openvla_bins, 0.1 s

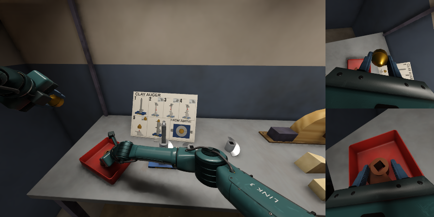R -280 239 560, -66 35 67, 53 -42 74, 62. L -401 -29 403, -22 22 95, 57 -76 31, 40. Base. Camera 1411, 0 -87 -50

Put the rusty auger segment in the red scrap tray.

128 128 128 128 128 128 159 128 128 128 128 128 128 68 128 128 128
